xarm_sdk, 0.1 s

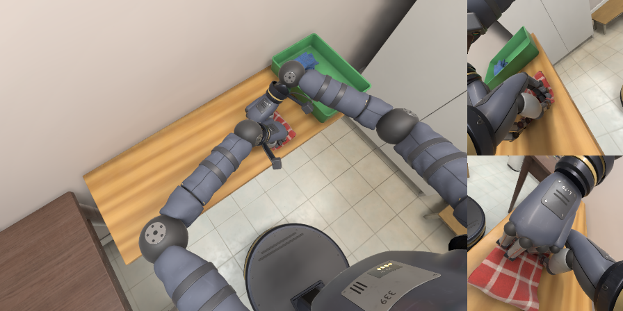R 588 -55 14, 0 0 -100, -12 99 0, 0, tips 17 43 121, 23 58 124, 7 57 124, -10 41 57, -21 41 52. L 512 -66 15, 1 -1 -100, -12 99 -1, 0, tips 16 -43 121, 24 -57 124, 7 -55 123, -10 -41 57, -22 -41 52. Base. Camera 303 191 751, 31 -16 -94, -48 -88 -1
right.set_servo_cartesian([587.6, -55.5, 14.2, 179.9, -0.1, -173.4])
right.set_gripper_position(0)
right.move_thumb(16.5, 42.9, 121.1)
right.move_index(23.4, 58.0, 124.3)
right.move_middle(6.6, 56.9, 123.9)
right.move_ring(-9.5, 41.2, 57.4)
right.move_little(-21.4, 40.6, 52.1)
left.set_servo_cartesian([512.2, -65.7, 14.7, -179.6, 0.4, -173.3])
left.set_gripper_position(0)
left.move_thumb(15.7, -42.7, 121.4)
left.move_index(23.6, -57.4, 124.5)
left.move_middle(6.5, -54.6, 123.3)
left.move_ring(-9.8, -40.9, 57.4)
left.move_little(-21.5, -41.0, 51.9)
base.move(0.0, 0.0, 0.0)

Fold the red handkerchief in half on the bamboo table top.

right.set_servo_cartesian([587.8, -56.5, 10.7, 180.2, -0.1, -173.5])
right.move_thumb(18.6, 62.5, 112.8)
right.move_index(21.4, 45.6, 119.5)
right.move_middle(5.6, 45.4, 118.1)
right.move_ring(-10.5, 42.2, 56.4)
right.move_little(-21.2, 40.9, 51.3)
left.set_servo_cartesian([511.5, -64.3, 10.5, -180.1, 0.1, -173.4])
left.move_thumb(17.7, -63.5, 112.9)
left.move_index(20.7, -44.1, 119.7)
left.move_middle(5.4, -43.4, 118.7)
left.move_ring(-10.7, -43.2, 55.7)
left.move_little(-21.3, -41.2, 51.2)
